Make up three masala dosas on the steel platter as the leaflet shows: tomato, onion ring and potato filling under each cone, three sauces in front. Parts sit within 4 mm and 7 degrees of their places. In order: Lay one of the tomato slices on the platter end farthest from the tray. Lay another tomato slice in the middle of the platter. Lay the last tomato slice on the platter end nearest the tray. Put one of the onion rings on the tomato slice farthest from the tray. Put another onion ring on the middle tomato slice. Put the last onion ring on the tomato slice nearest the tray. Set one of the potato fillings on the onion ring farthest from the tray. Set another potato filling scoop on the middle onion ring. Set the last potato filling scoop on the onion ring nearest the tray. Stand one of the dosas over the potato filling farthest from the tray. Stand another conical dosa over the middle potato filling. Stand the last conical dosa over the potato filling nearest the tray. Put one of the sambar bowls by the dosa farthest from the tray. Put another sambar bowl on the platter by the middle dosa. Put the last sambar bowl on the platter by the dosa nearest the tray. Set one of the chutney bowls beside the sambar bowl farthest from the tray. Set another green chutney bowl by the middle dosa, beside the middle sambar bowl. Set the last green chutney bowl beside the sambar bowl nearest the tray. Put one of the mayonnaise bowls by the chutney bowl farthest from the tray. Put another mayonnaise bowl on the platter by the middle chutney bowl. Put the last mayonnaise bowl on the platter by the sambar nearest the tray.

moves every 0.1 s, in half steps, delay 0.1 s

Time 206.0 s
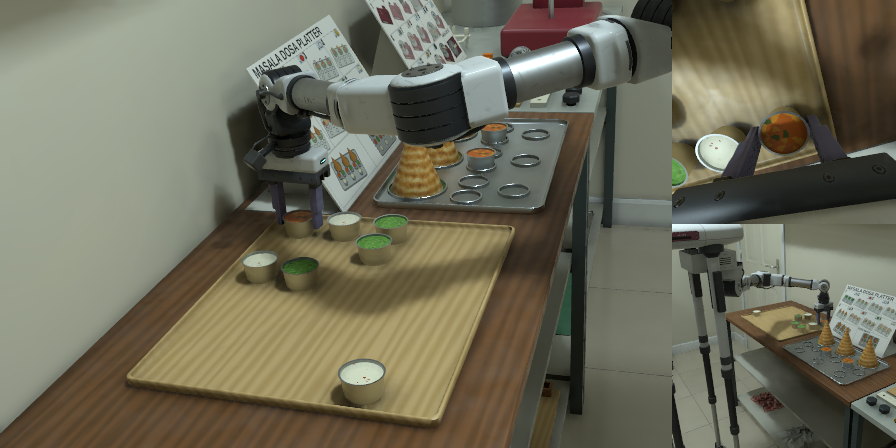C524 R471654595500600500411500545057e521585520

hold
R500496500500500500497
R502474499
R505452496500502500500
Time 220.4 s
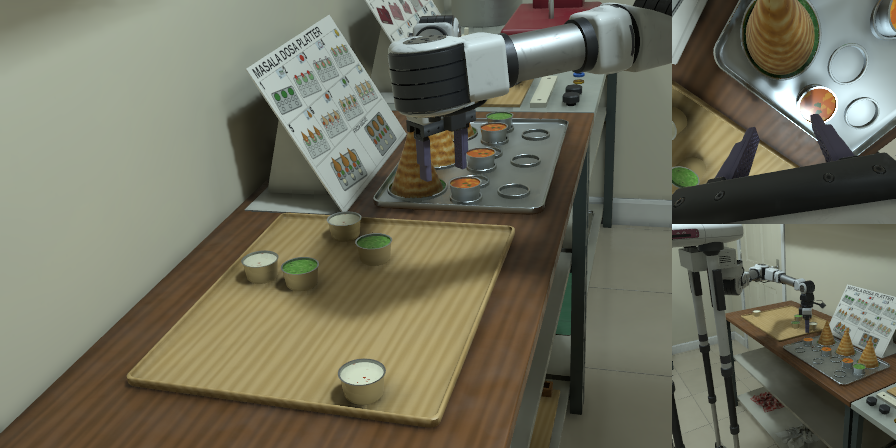C524 R531643602500600500584499555066e523575512

R432500406
R432504406
R430504406498500501500
R428504409
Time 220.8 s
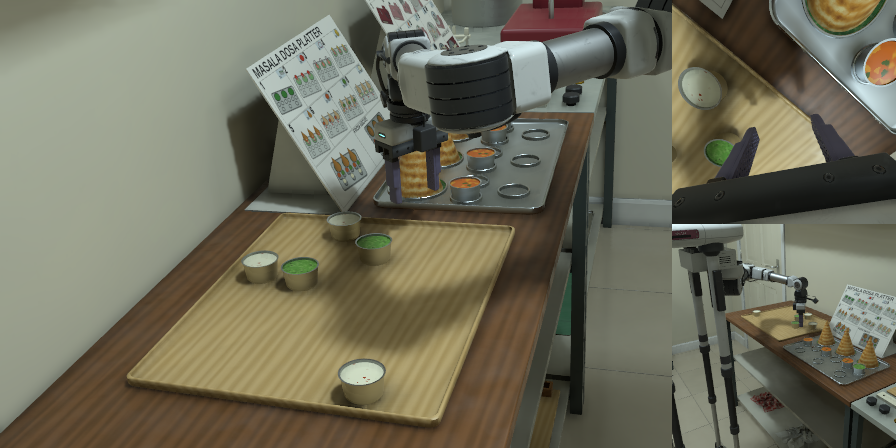C524 R516643583501600500584499555066e533574494

R431506412
R438510421
R452514439
R467514460
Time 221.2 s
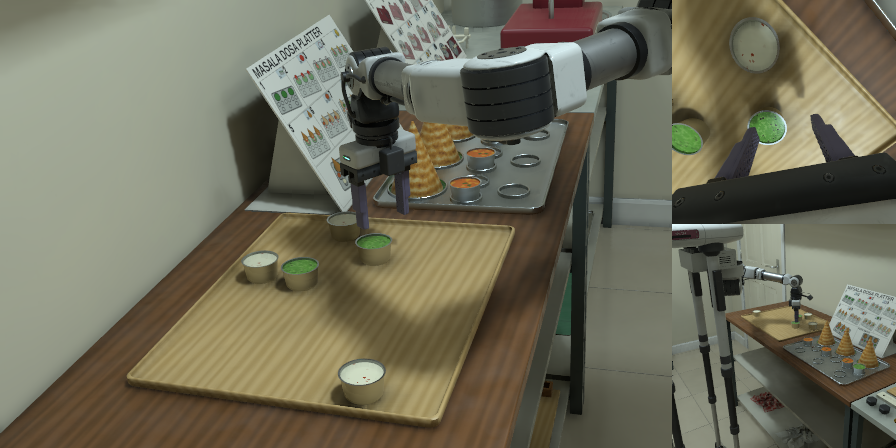C524 R504645567501600500584499555066e540573485

R482508481
hold
R500500500
hold
R500504500500500500497
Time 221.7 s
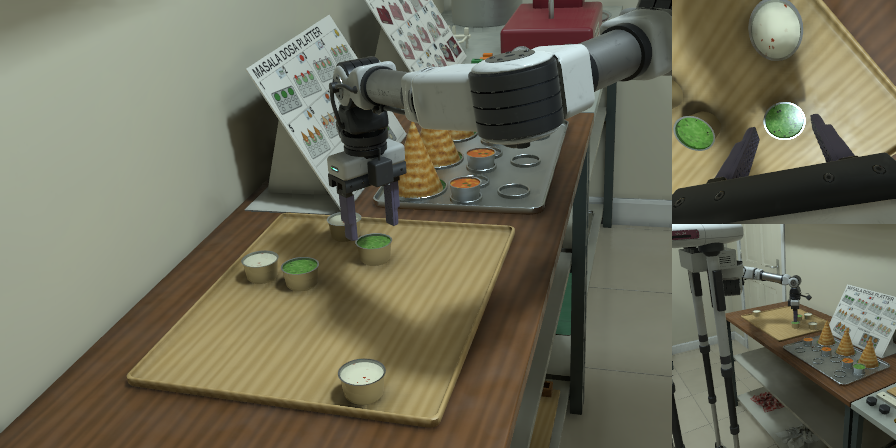C524 R501646564500600500584500555066e541574484

R500520500
R500536500
R500538500
R500530500500500500497
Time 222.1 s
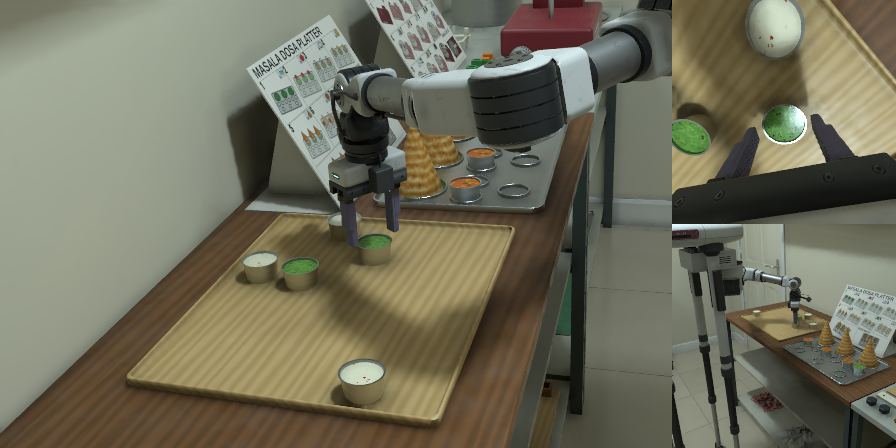C524 R501651564501600500584499555063e541577484

R500518500
R500506500501500502497
Re502508499
R500500500500500500497
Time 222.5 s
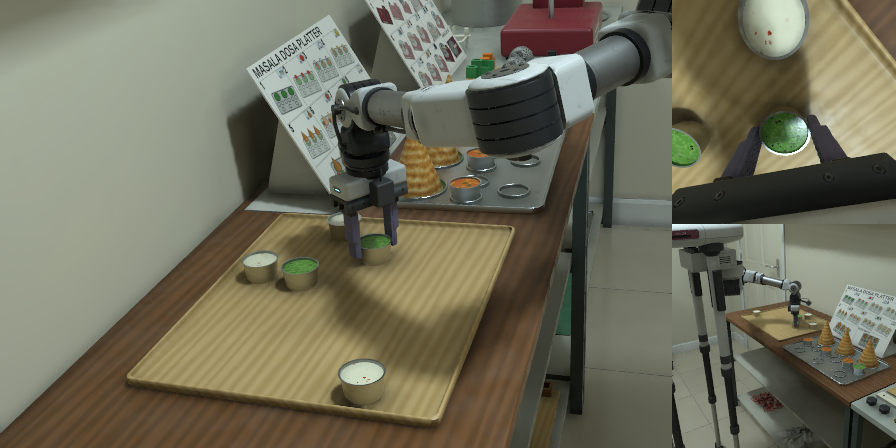C524 R501654564500600500584500555057e541578484

hold
R500500500500500500497
R500498500
R500484500
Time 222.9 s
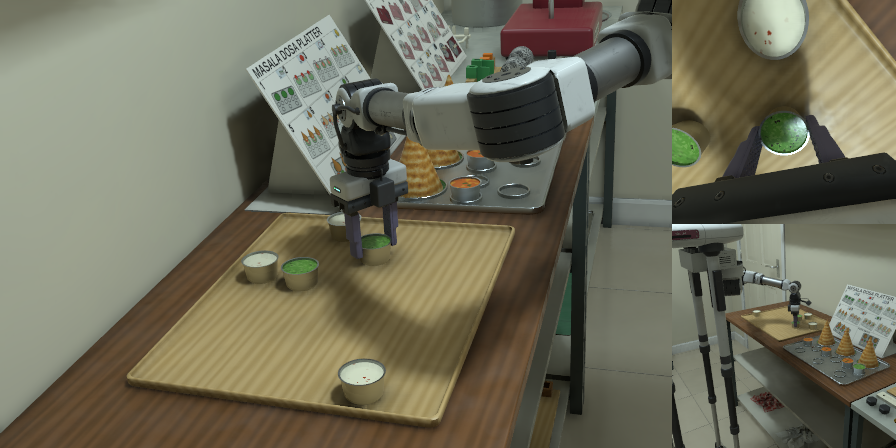C524 R501654564500600500584500555054e541579484

R502468501
R512452511
R520444519
R522454525
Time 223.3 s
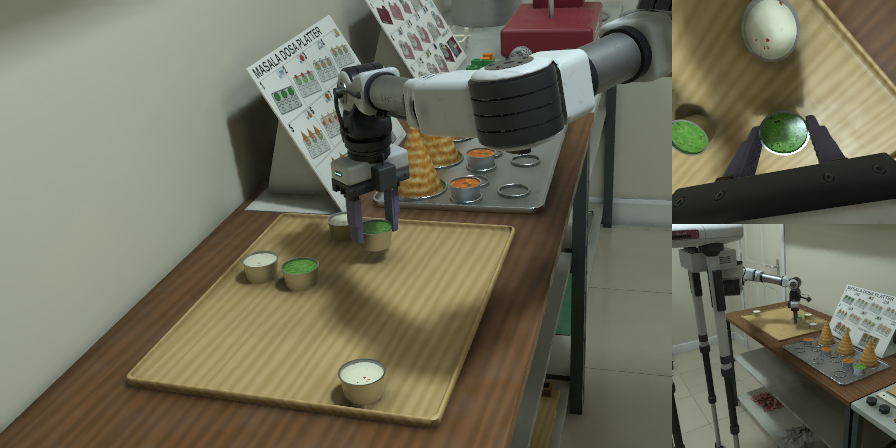C524 R503645566500600500584500555054e541574484

R522472523
R515488514
hold
hold
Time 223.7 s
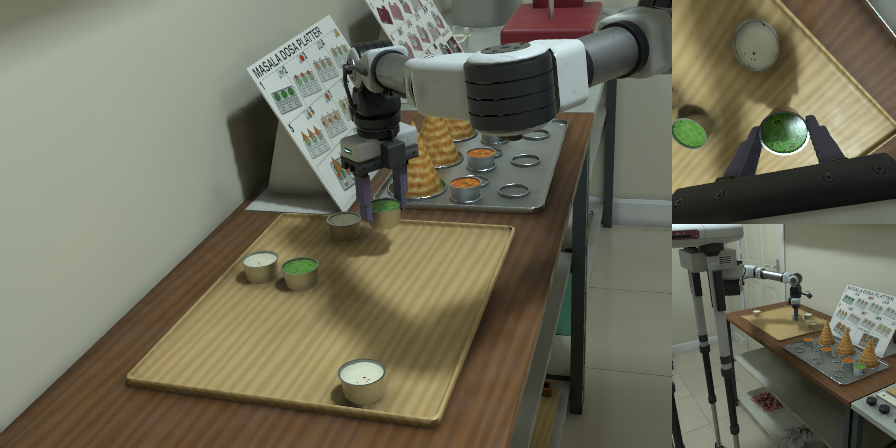C524 R506642569500600500584500555054e540572485

hold
R516500518
R536498537
R557498558
R568498573
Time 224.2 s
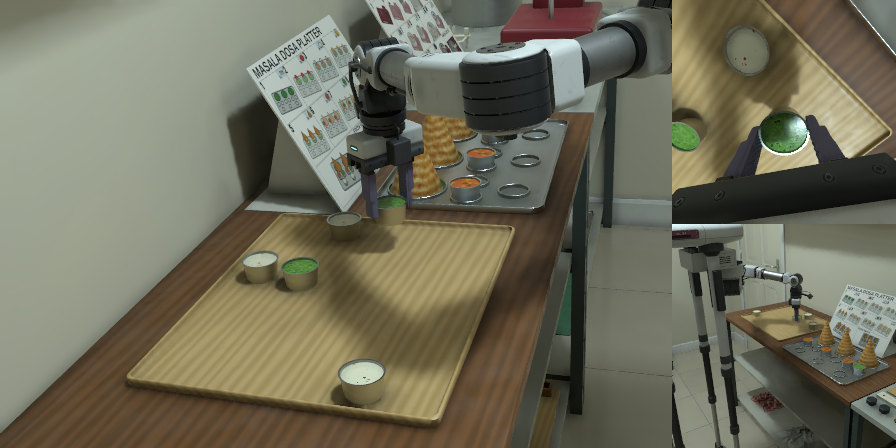C524 R511641574500600500584500555054e537572489

R575498582
R576498584e455510566
R574498586e454514577
R571498589
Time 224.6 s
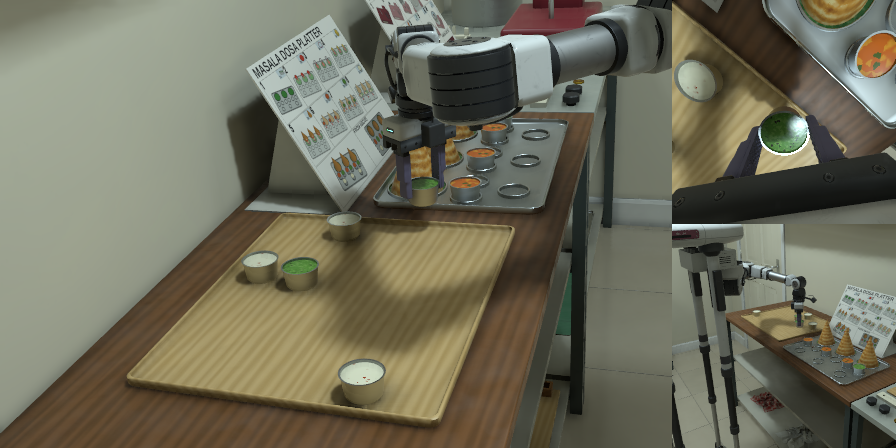C524 R527641591500600500584500555054e527573503

R567496590
R564496593
R559498597
R555498598
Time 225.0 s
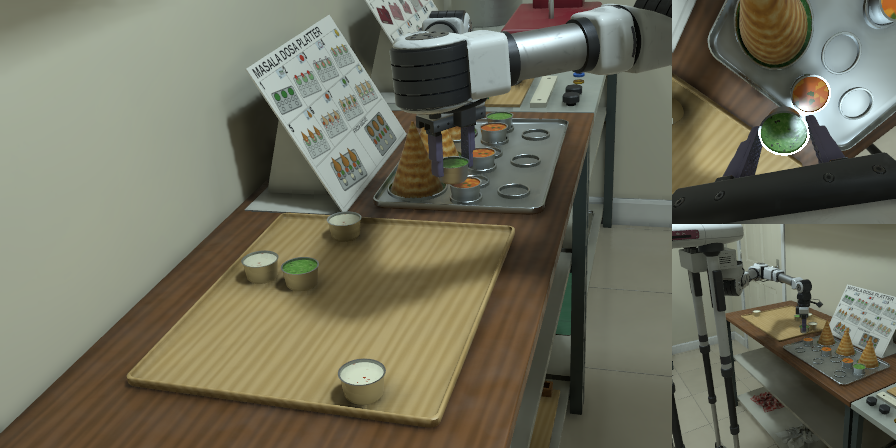C524 R541641610500600499584501554054e519574526

R549498600
R546498603
R542498604501500498500
R538496605e509514612
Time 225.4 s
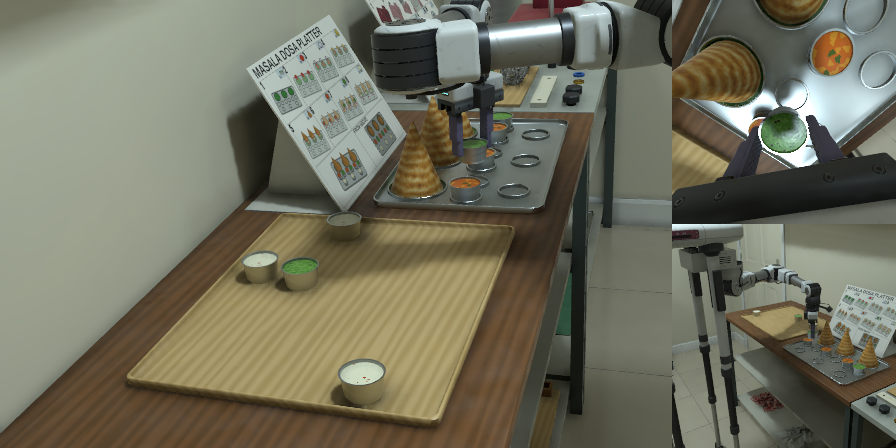C524 R551640631500600499584501554054e517575551

R535496607
R533498607
R528506600
R524512591
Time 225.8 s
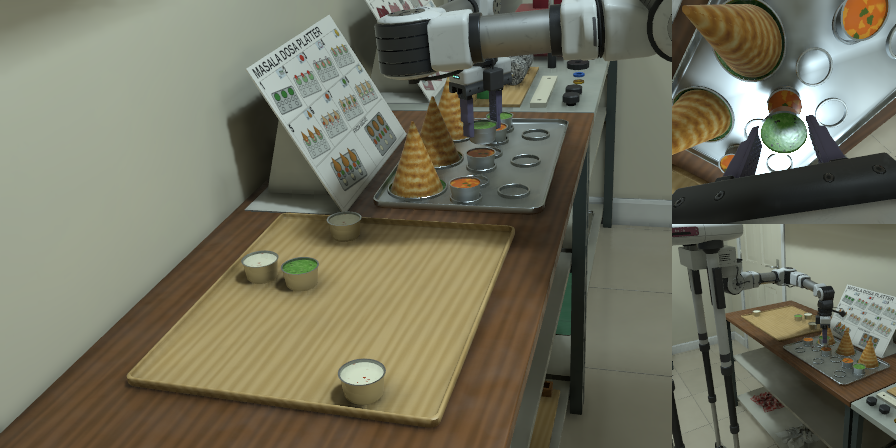C524 R558640654501600499584500555054e521576574

R518528572
R511544551
R504552526
R501548510
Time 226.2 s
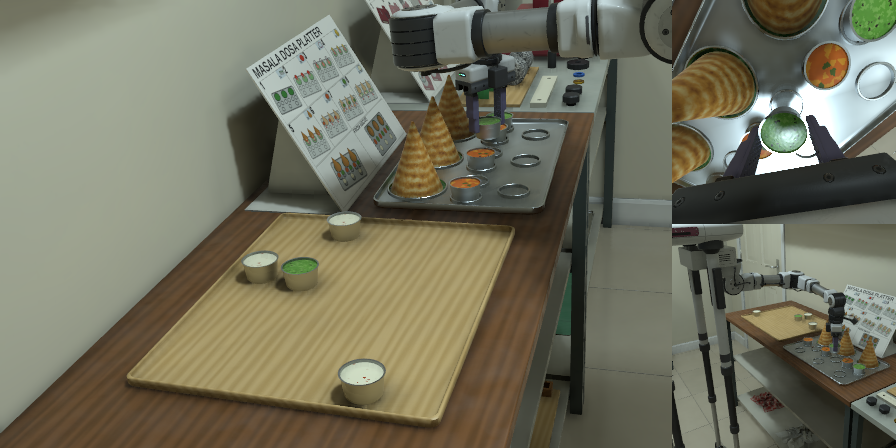C524 R562647667501600500584500555054e526580585

R501538502
R500528500
R498514501
hold
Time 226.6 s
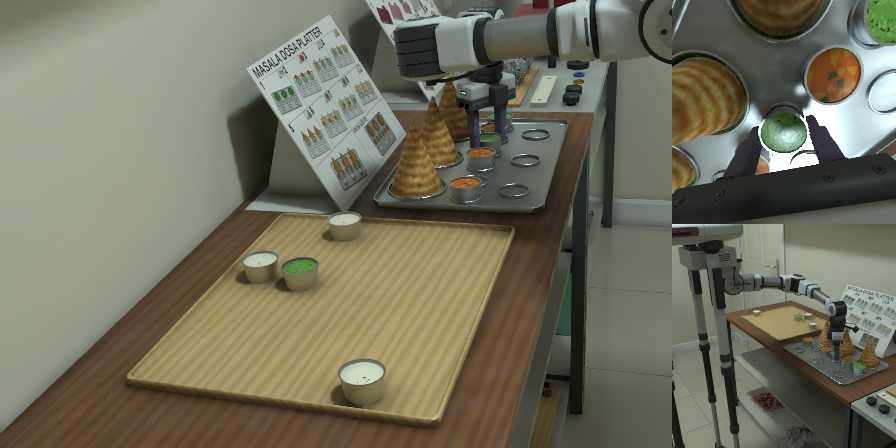C524 R562654668500600500584500554054e527583585

hold
hold
R500500500500500500512
hold
hold
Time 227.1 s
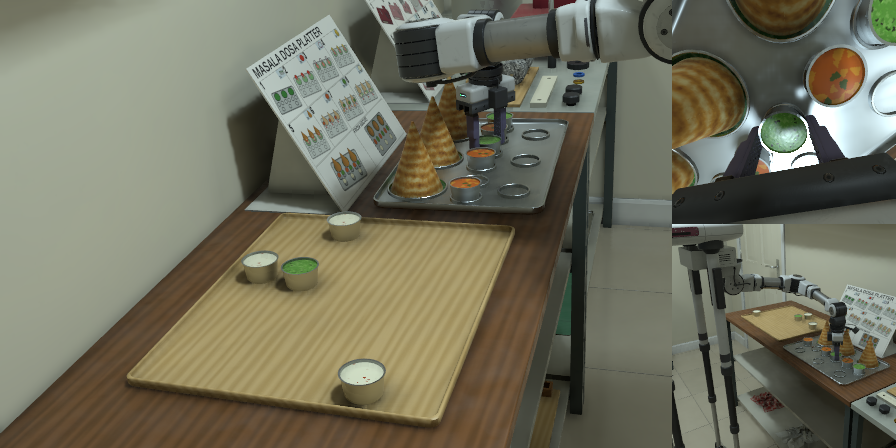C524 R562654668500600500584500555061e527583585

hold
hold
hold
R499476498e496496499
R498452492
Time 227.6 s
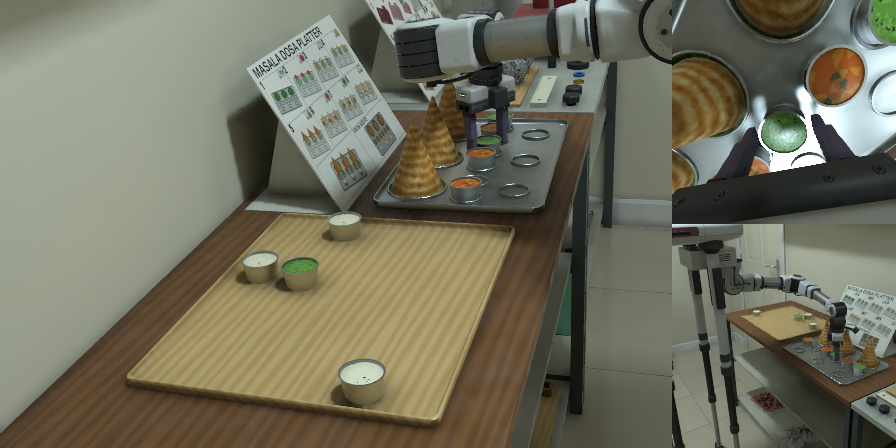C524 R562653668500600500584500555066e526583585

R487434471
R472430444500502500500
R461448420500504500500
R455466407498506501500
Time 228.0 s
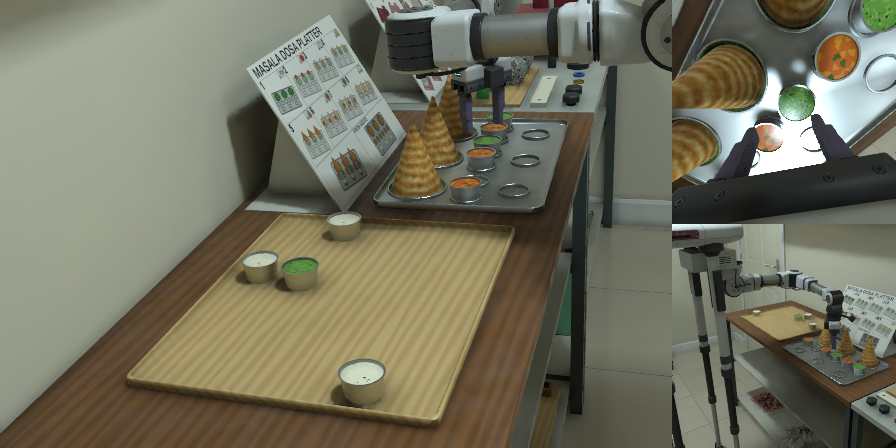C524 R557640657500600501585500553066e521577574

R454474403498506501500
R453474401500506500500
R451476402500506500500
R449482403500506500500e493496389
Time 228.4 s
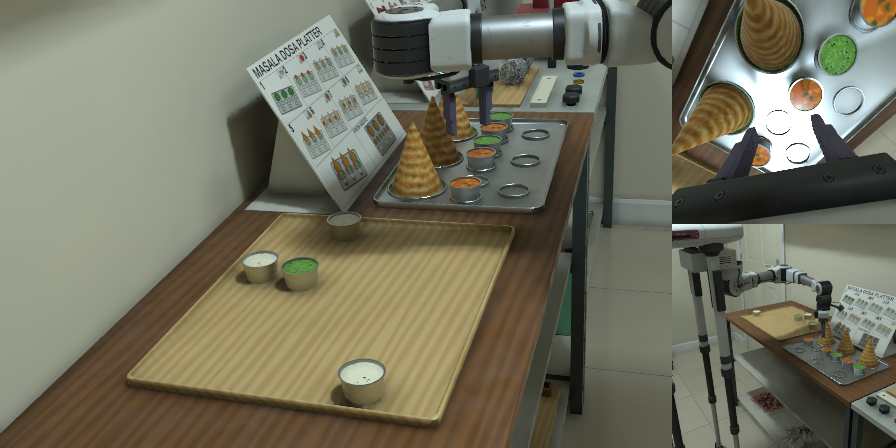C524 R547635637500600501587500550066e517573551

R446494404498506501500
R444506404
R442512405498504501500
R440512405500506500500
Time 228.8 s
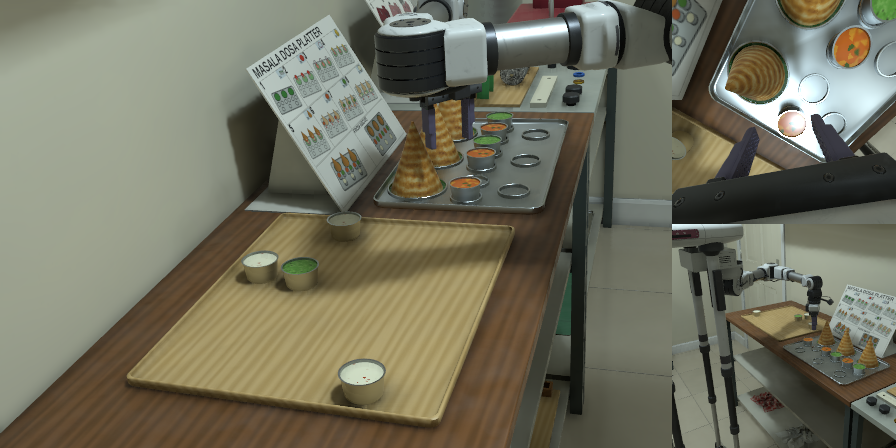C524 R535635617500600500589500546066e519573527

R439512408500506500500
R435512409498506501500
R433512412498506501500e535504414
R431512412498506501500e537506422
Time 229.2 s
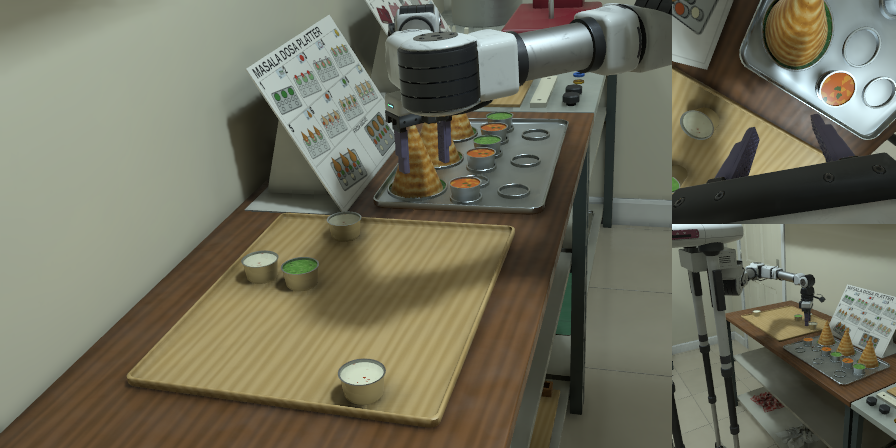C524 R522637598500600500591500542066e525573507

R428512415500506500500e539506430
R426510416500504500500e538502438
R425512418498504501500e533506450
R423514419498506501500
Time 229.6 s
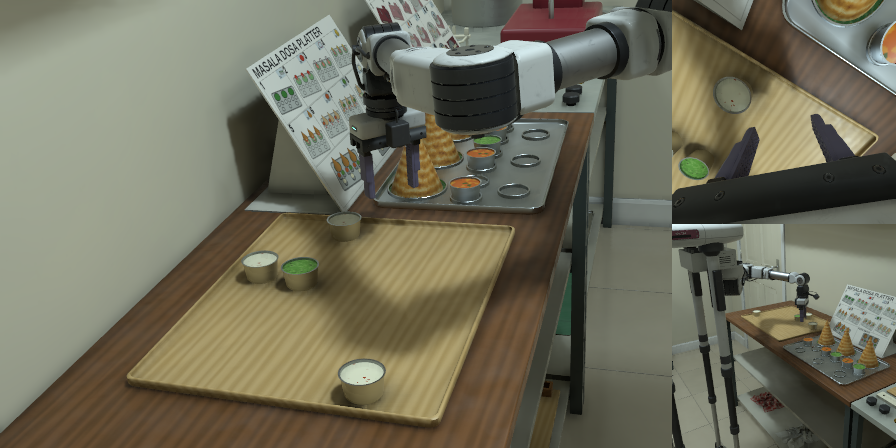C524 R507640580500600500592500539066e533575494

R422514421498506501500
R420510422500506500500
R418510424500506500500
R418512424498506501500
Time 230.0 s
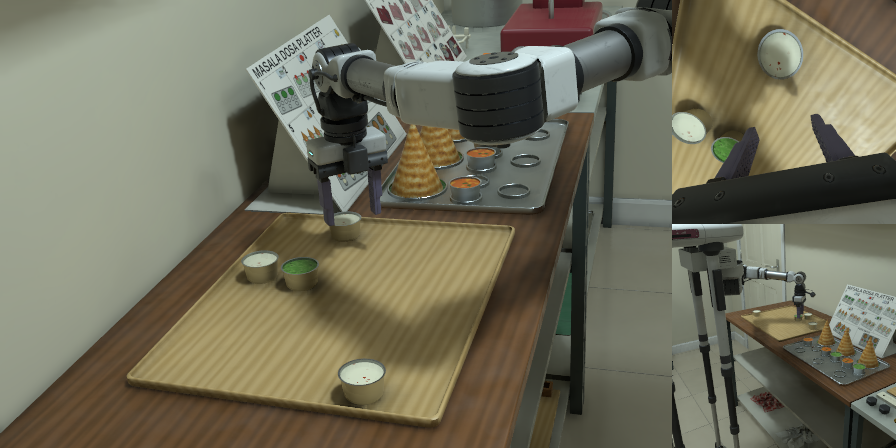C524 R490642564500600500594499535066e538575488

R422514430498504501500
R430516436500504500500
R446516452500504500500
R463514467
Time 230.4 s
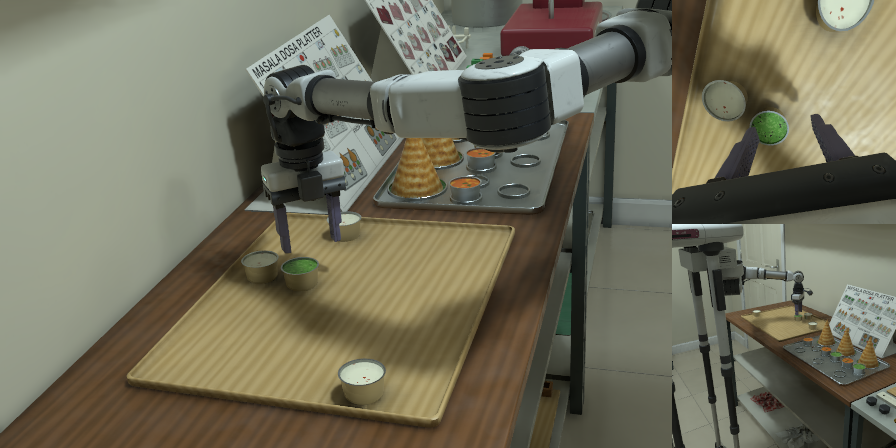C524 R475645551501600500595499532066e538576487

R481508485
hold
hold
hold
hold
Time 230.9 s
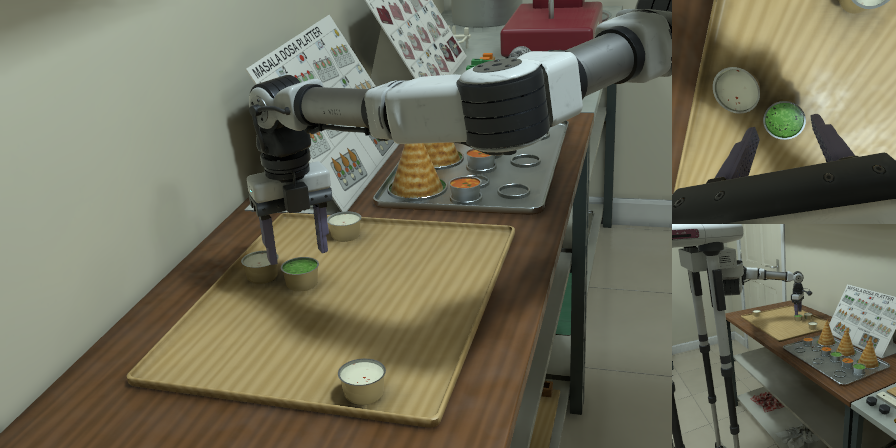C524 R473646549500600500595500531066e538577487

R501518502501500502497
R501536502
R502540499
R500532500
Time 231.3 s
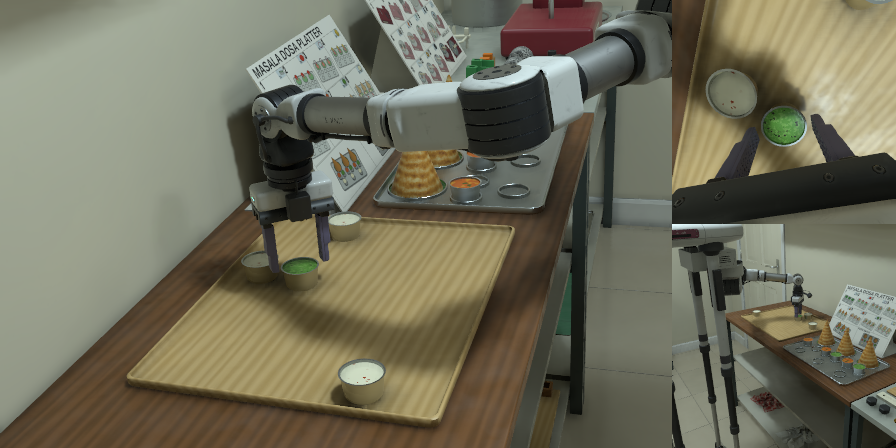C524 R473652549500600500595500531063e538579487

R500518500500500500497
hold
R500500500500500500497
hold
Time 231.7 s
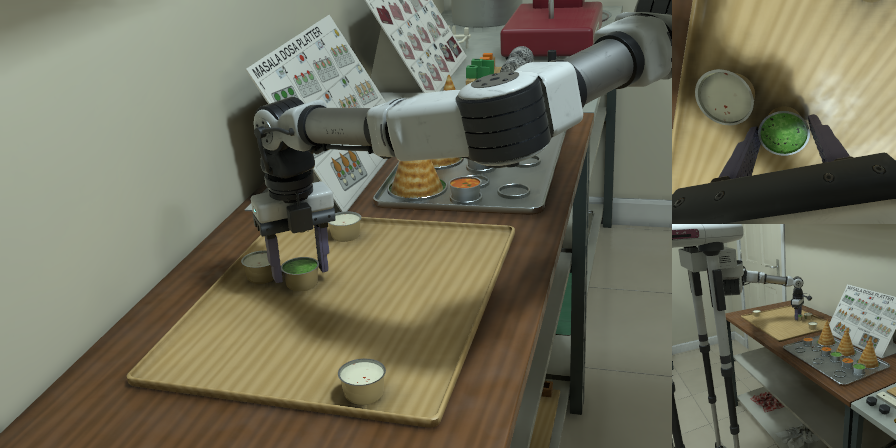C524 R473654549500600500595500531057e538581488

R500500500500500500497
hold
R500500500500500500497
hold
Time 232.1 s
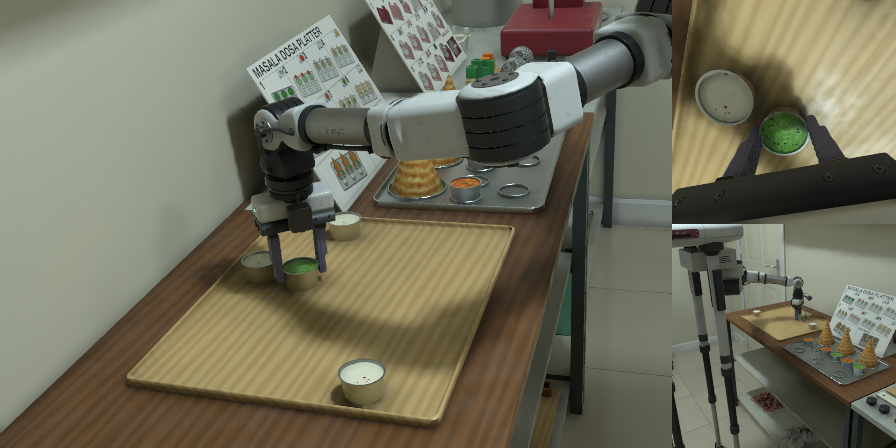C524 R473654549500600500595500531054e538581488

hold
R500486500
R500468500e501492498
R510448512500502500500
R525438528
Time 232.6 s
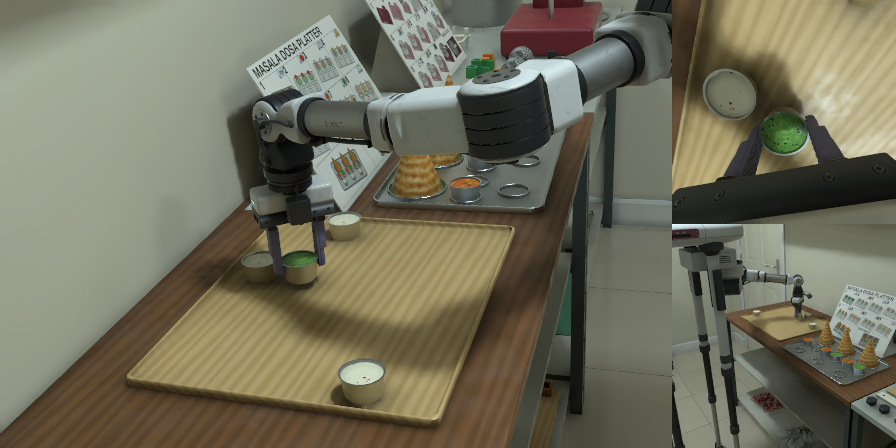C524 R473648550500600500595500531054e539579487

R531448534500504500500
R531470532
R522490523
R510498512
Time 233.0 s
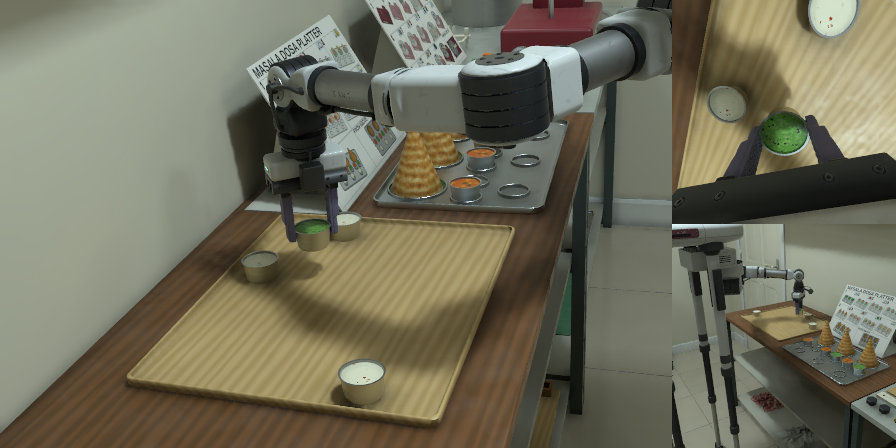C524 R480641556500600500596500529054e538575487

hold
hold
R515498516500502500500
R534496538500504500500
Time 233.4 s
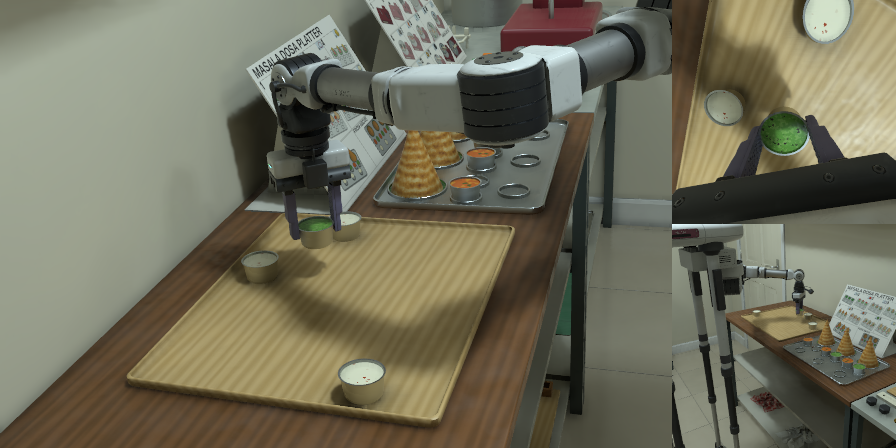C524 R481641558500600500596500529054e538575487

R554496561500506500500
R566494574500506500500
R573494582500508500500
R576494584500508500500
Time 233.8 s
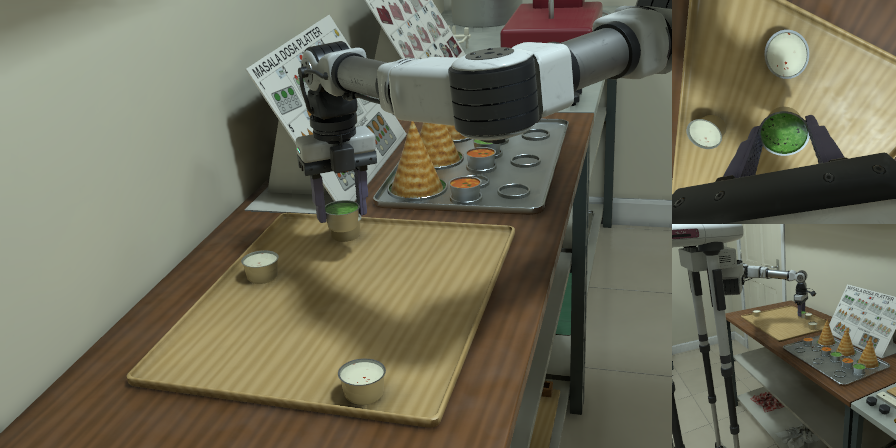C524 R494640572500600500597500524054e535574491

R578494585499508498500
R576494584501508498500
R576494584502508499500e468504552
R576494584500506500500e467508558
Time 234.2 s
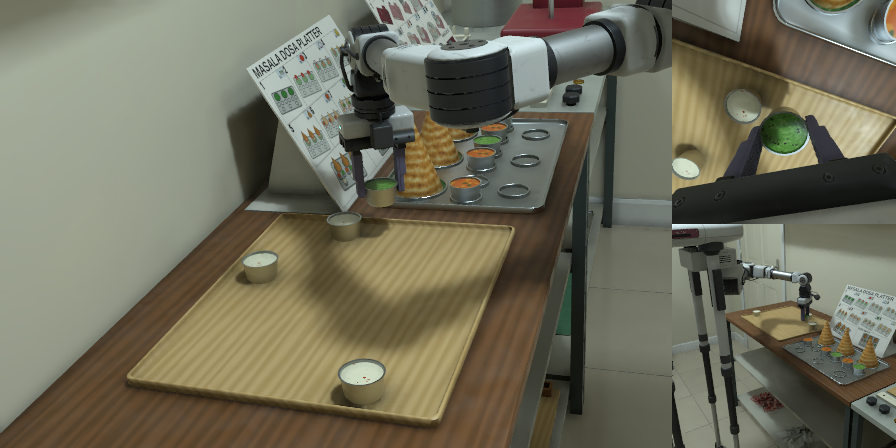C524 R510639589500600500598500519054e529573501

R576494584500506500500
R576494584502508499500
R578496583502508499500
R576494584500508500500
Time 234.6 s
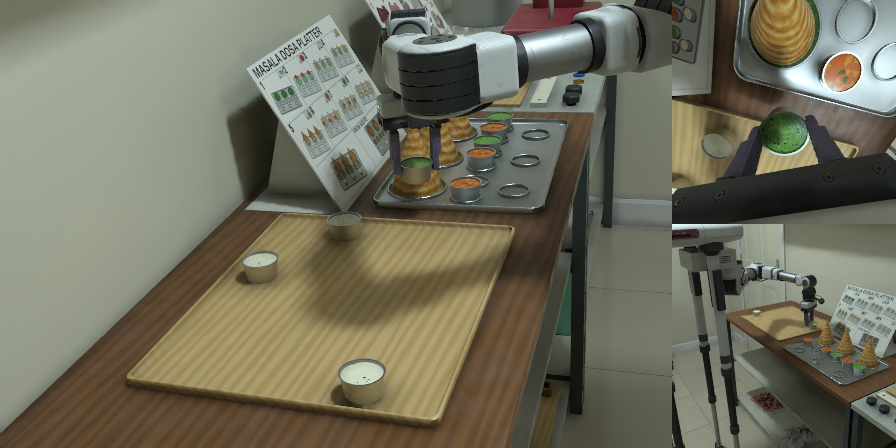C524 R526638607500600500599500514054e522574516

R576496584499508498500
R575502582499508498500
R569514575502506499500
R560528565502506499500
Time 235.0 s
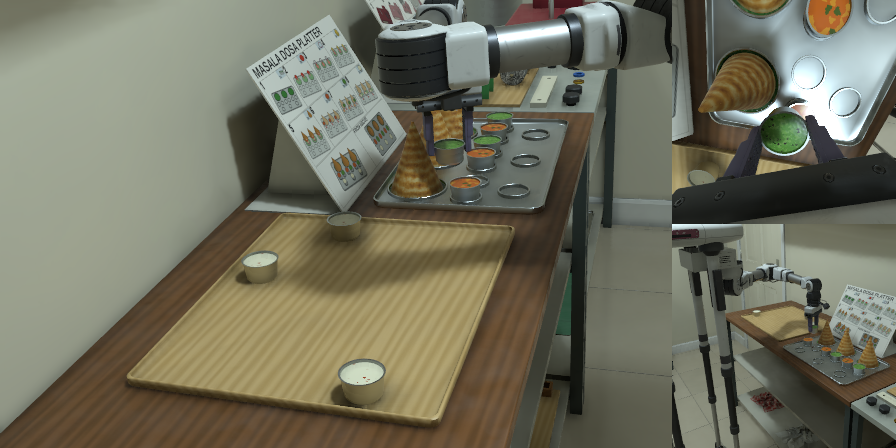C524 R541639623500600500600500508054e517574536

R547542552
R535550540500504500500
R522552523e502536529
R510548512
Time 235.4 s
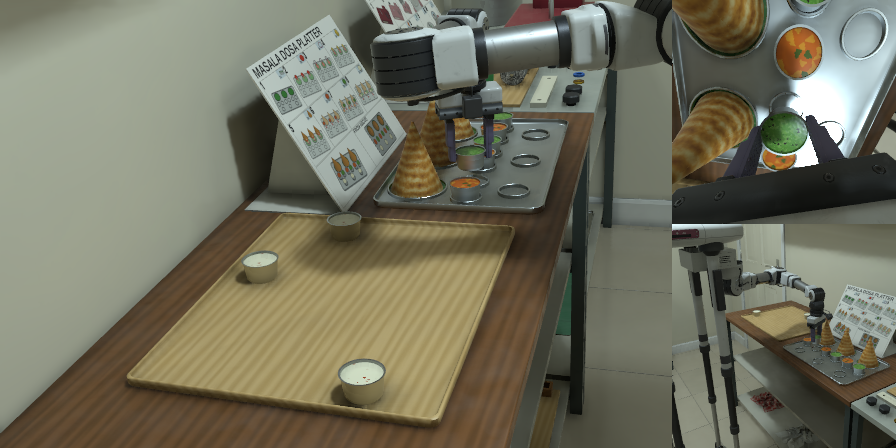C524 R549648632500600499600500505054e517580548

R503538503
R500526500
R500512500
hold
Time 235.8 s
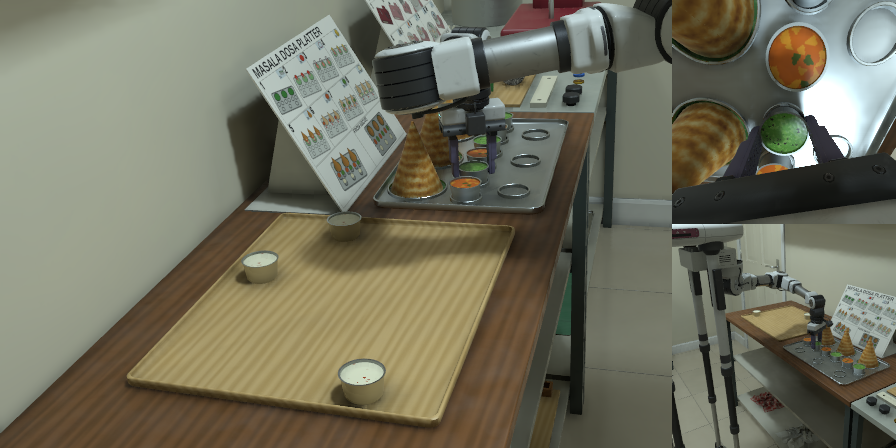C524 R550654633500600500600500506054e518584549

R500500500
hold
R499500498500500500512
hold
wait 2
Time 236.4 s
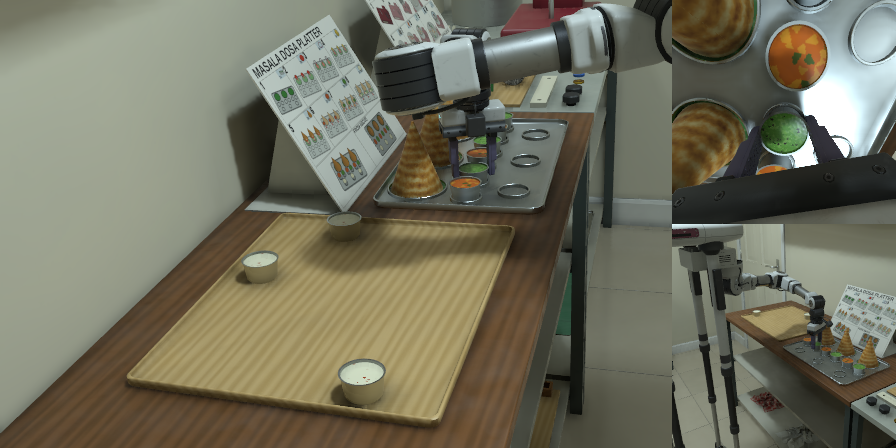C524 R550655632500600500600500506054e518584548

hold
hold
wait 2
R498476501
R494450495
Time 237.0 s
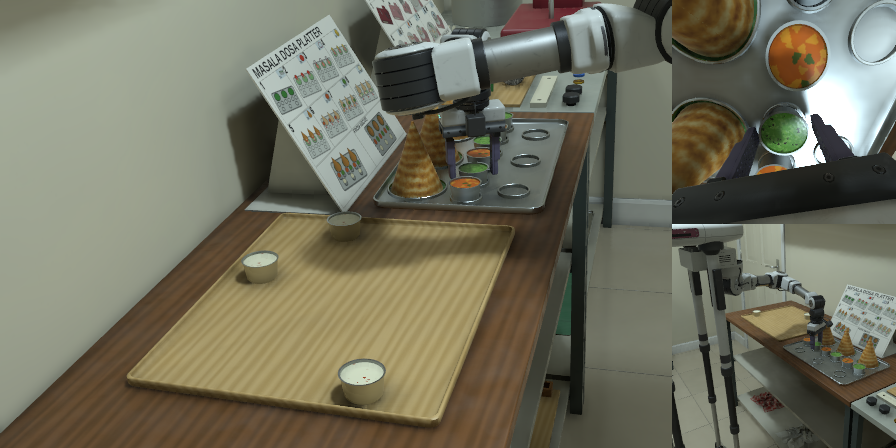C524 R550654632500600500600500506066e517583548

R479430473
R463430447
R446452425
R434478413
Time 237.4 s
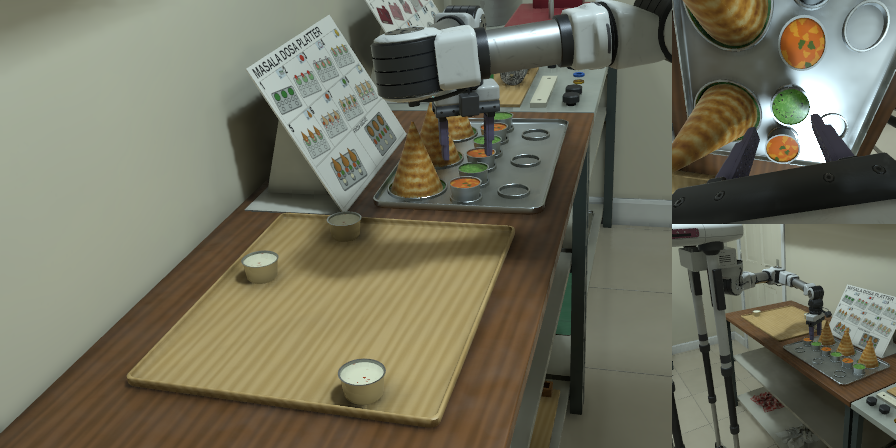C524 R544641625500600500600500505066e517575536

R428498409e521500389
R426504409
R425506412
R422504415
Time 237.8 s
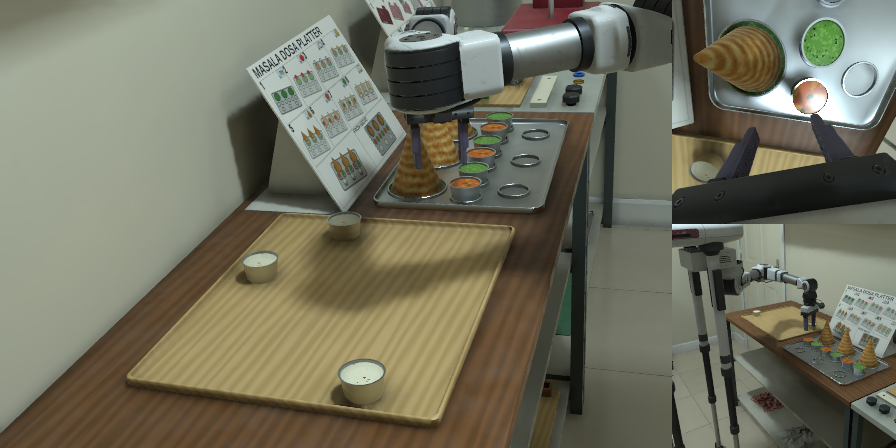C524 R529640606501600500600499505066e523575513

R419506418
R415506421499500502500
R414506424
R411506427e525504459
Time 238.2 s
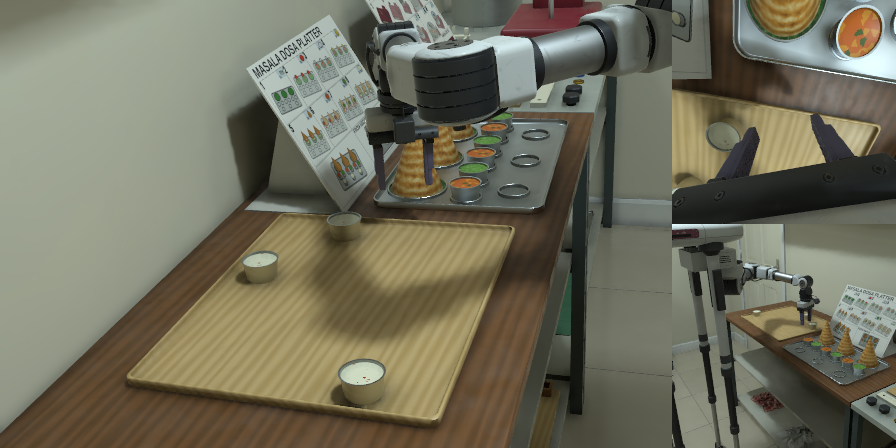C524 R512641590500600500600500505066e530573499

R406506430
R405506435
R402506438
R400506440
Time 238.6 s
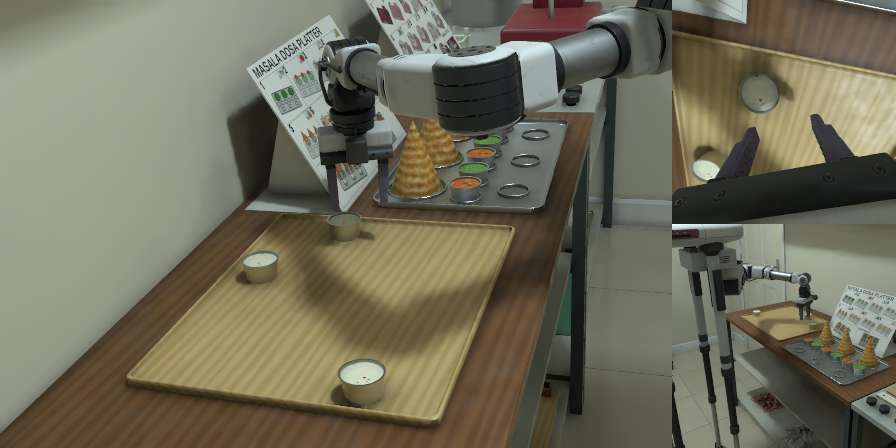C524 R492642575500600500600500505066e533574494

R398506445
R397508450498500501500
R402510453
R410512458
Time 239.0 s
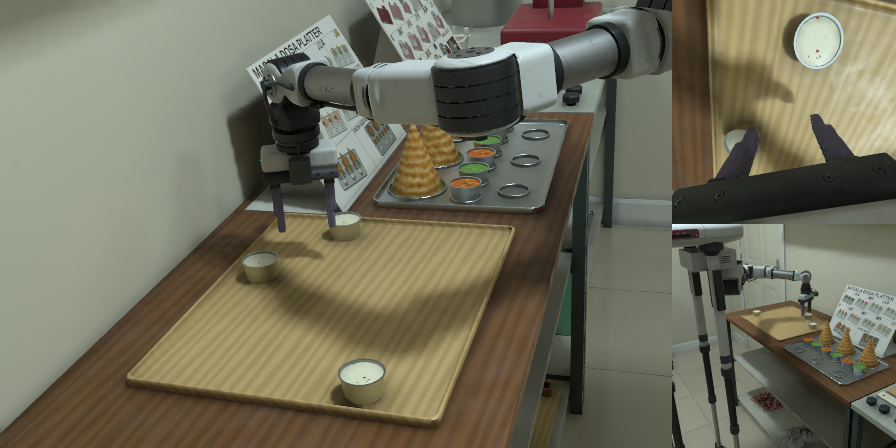C524 R471643564500600500600500505066e531575498

R429512467
R452512479500500500500
R476508491
R491504499
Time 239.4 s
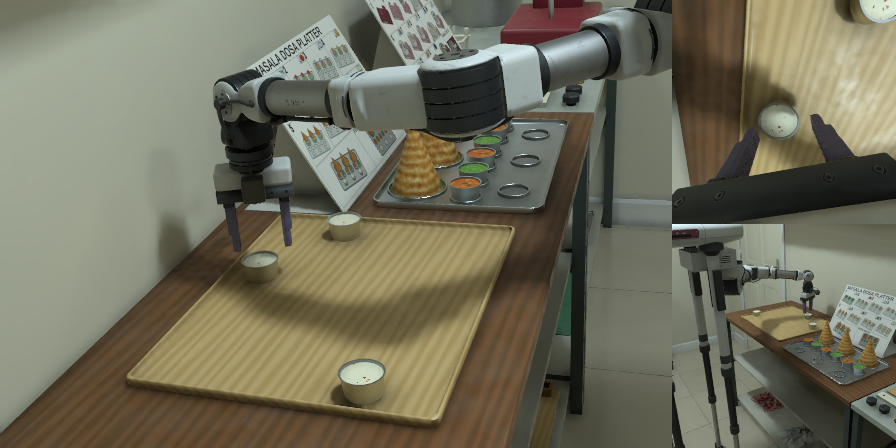C524 R457646558501600500600499505066e528577502

hold
R501500502
hold
hold
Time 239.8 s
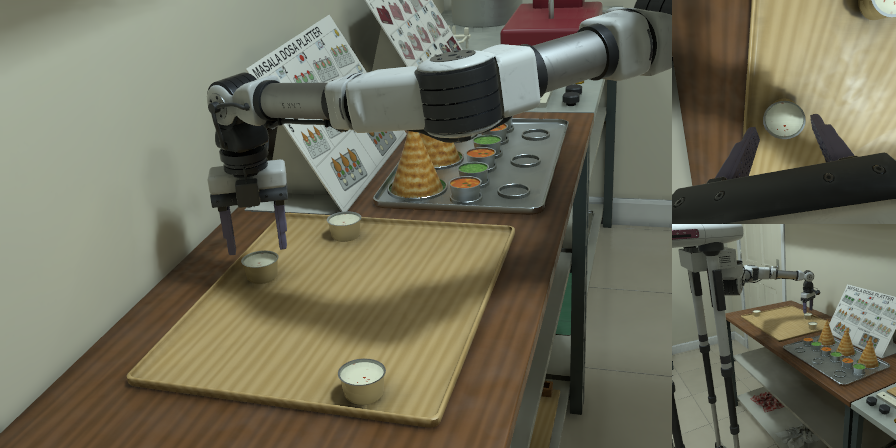C524 R457646558500600500600500505066e528577502

R500518500500500500497
R500536500
R501542502
R500532500
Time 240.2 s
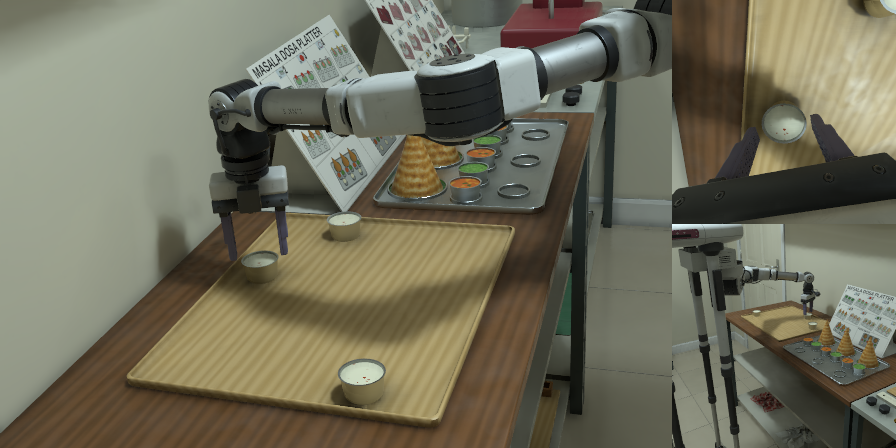C524 R457651558500600500600500505065e528580503

R500518500500500500497
hold
R500500500500500500497
hold
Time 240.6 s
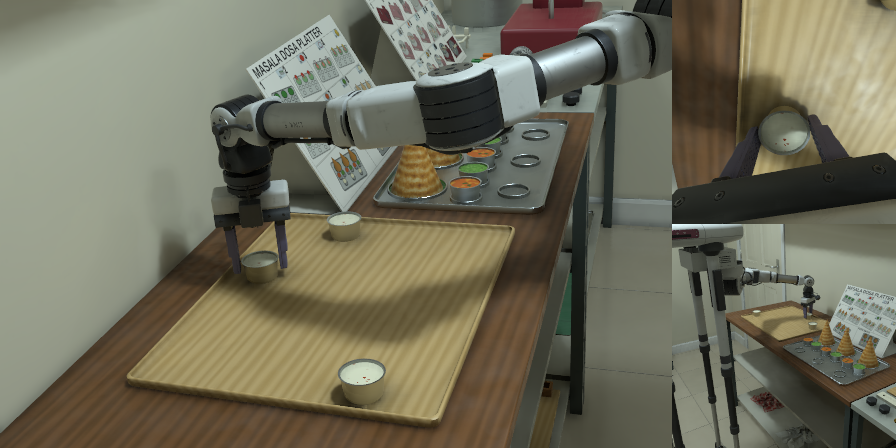C524 R457654558500600500600500505056e528581503

R500498500501500502497
hold
R500500500500500500497
R500496500
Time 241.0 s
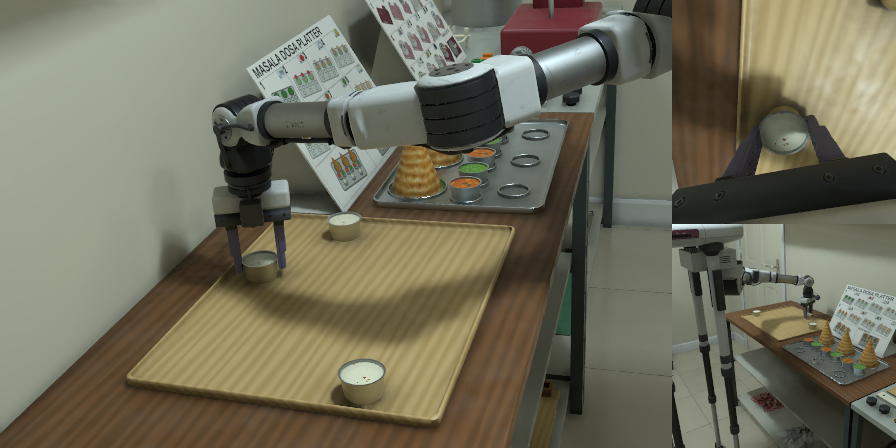C524 R457654558500600500600500505054e528581503

R502474501
R505452503
R517444507e505480488
R527452513e509482483
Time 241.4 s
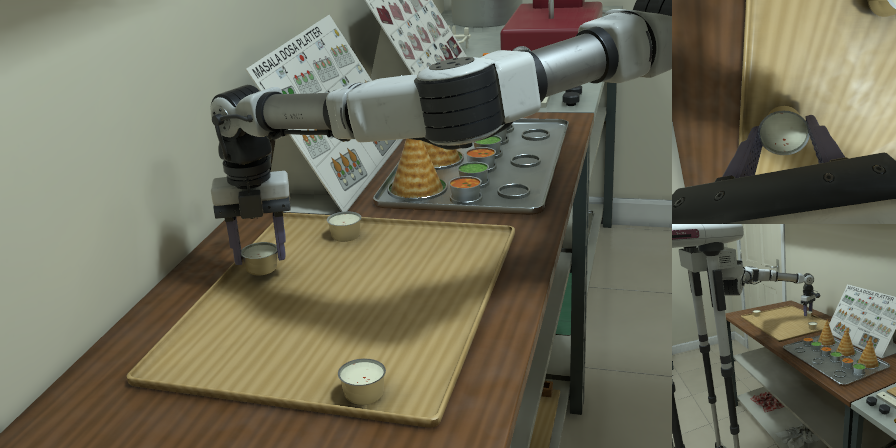C524 R458648558500600500600500505054e528577501

R519472509
R507490504
hold
hold
